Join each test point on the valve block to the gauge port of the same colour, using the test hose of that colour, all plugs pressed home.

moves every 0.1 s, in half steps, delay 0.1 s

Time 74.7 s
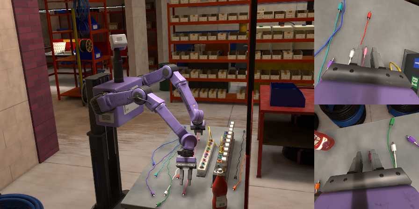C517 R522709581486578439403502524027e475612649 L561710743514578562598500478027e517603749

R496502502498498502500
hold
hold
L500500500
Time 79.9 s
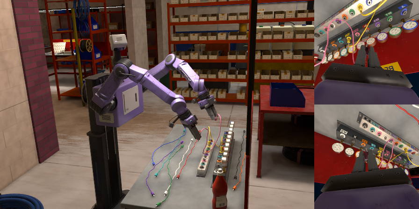C517 R549673641551586496474520595013e453577655 L580665687543587477574481565013e522592771

R538546556526528464500 L529546428461476483500e488520439
R526566530526528466500 L519566449461476483500e478512437
R515580511524526466500 L512580467461476483500e463506430
R506584498522522470500 L503586484467480486500e461508430
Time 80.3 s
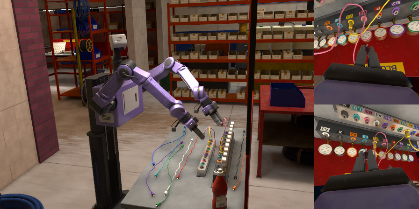C517 R555680650567574498493509599013e458582654 L585672676556576466562490578013e519595760

R502580494518518475500 L499582492473484490500e464516434
R498570494513512483500 L498572498484490493500
R500560500 L500562502490494497500
R500544502 L500546502
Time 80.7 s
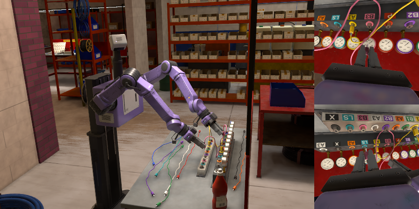C517 R556692649576566498503499600013e461590646 L586684674563567461554498584013e515597752

R500532502 L500532502
R498518500 L500518502
hold
hold
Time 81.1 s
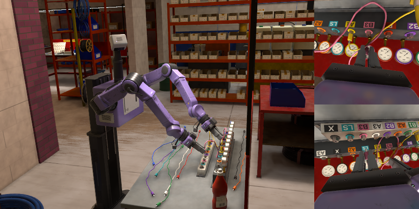C517 R556698650576564498504498600013e464595644 L586691674564566460553499585013e515600750

R500502500
L500500500
hold
hold
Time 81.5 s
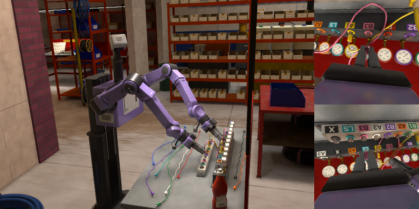C517 R556698649576564498504498600013e464595644 L586691674564566460553499585013e515601750

hold
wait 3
R498510500500502500500 L498512500
R498520500 L496522502500502498500
R498530500 L496530502
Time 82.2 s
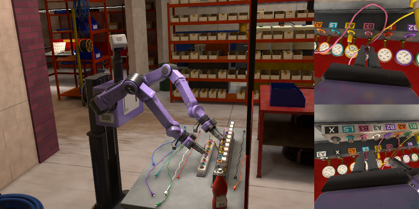C517 R555700650576565498504498600013e464596644 L585692674564566460554499584013e516601750

R500530500498502498500 L498532502
R500528500 L500528500
R500524500 L500524500
R500520500500500500500 L500522500
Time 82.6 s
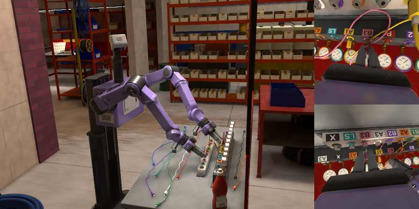C517 R555704649577564497505499600013e466599645 L585696675564565460554499584013e517604750

R500518500 L500520500
R500514500 L500516500
hold
hold
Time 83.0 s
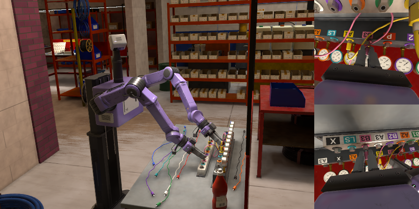C517 R555706649577563497505499600013e467601644 L585698674565564459554499584013e518606750

hold
hold
hold
L500512502502500506500
L500516500505500508500e500506496
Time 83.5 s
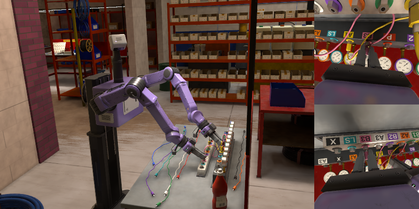C517 R555706649577563497505499600013e467601644 L585698674565564459554499584013e518606750

Le500506496
L500516500
hold
hold
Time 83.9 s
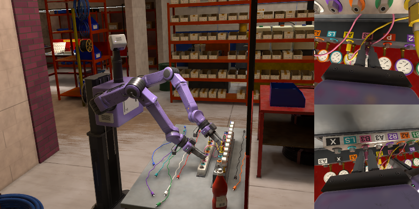C517 R555706649577563497505499600013e467601644 L585698674564566460554499584013e518607750

L500508500
L500502500502500504510
L500500500502500504508
L500500500
hold
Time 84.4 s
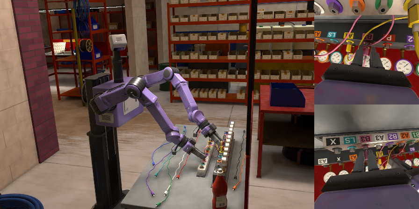C517 R555706649577563497505499600013e467601644 L585699674563567460554499584021e518606750

L502500500500500500500
L510500495
L515500491
L515508489
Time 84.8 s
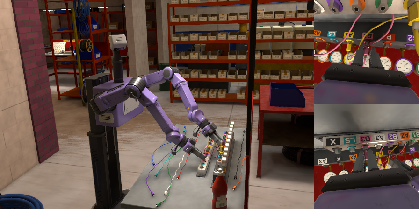C517 R555706649577563497505499600013e467601644 L586698674563567460554499584021e518607749

L510514493
L494516502
L483512511
L475506516
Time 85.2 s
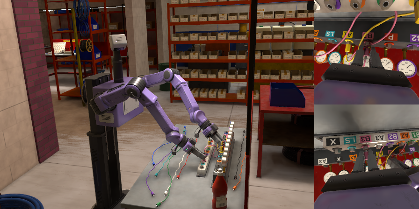C517 R555706649577563497505499600013e467601644 L587700674563567460554499584021e518608749

L479500513
L494494504
L510488493
L515490491
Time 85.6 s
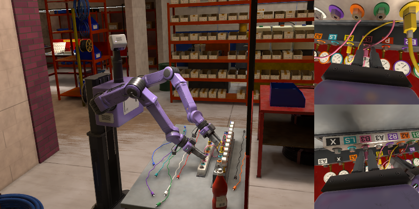C517 R555706649577563497505499600013e467601644 L584699675563567460554499584021e518606750

hold
L506498496
hold
hold
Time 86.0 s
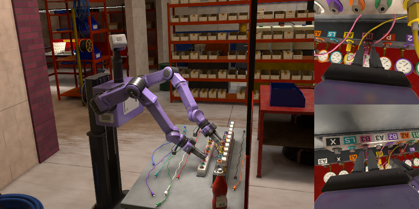C517 R555706649577563497505499600013e467601644 L585698674563567460554499584021e518606749

L500502498500500500479
hold
hold
hold
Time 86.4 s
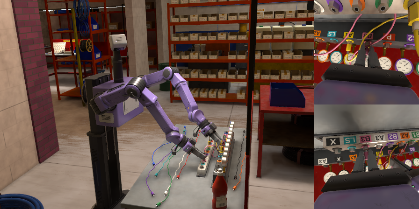C517 R555706649577563497505499600013e467601644 L585698674563567461554499584013e518606749

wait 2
L500502500500500504500
L500500500502500506500e504500506
Le509500511
L500496500
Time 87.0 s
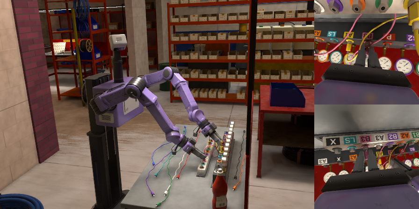C517 R555706649577563497505499600013e467601644 L585698674562568461554499584013e518606749

L500492500
L498488500e505494510
L492488501
L484488499
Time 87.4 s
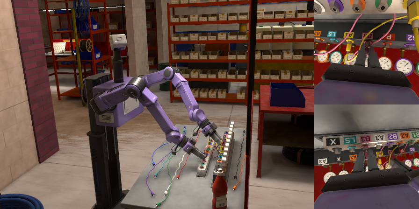C517 R555706649577564497505499600013e467601644 L585698674561569461554499584013e519606751

L470490500
L462492498
R500506500500500502500 L456498499
L454500499
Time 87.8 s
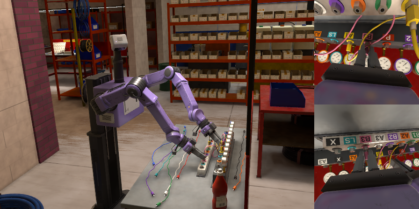C517 R555706649577564497505499600013e467600644 L584698675563568463553498585014e518605751

L462496496
L500486498
L518492499
L518494501
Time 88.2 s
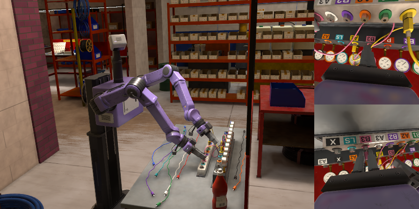C517 R555706649577564497505499600013e467601644 L579697674561569461554499584000e518603751

hold
hold
hold
R500500500500500500500
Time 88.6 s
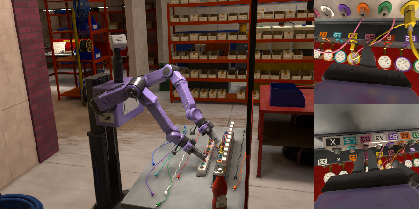C517 R555706649577564497505499600013e467601644 L581696675561569461554499584000e518603751

hold
hold
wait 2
R500498500 L500500500500500500527
R500494500500498502500
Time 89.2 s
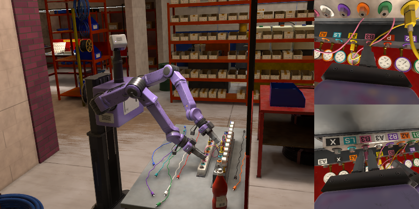C517 R555706649577564497505499600013e467601644 L581696675561569461554499584000e518603751

R500490500
R500484500
R500478500
R500472500
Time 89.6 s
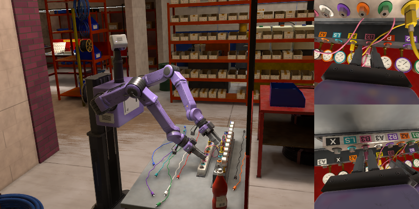C517 R556706649575566498504499600013e467600644 L581697674561569461554499584027e518603751

R498466500
R496476498
R507472480
R513466457
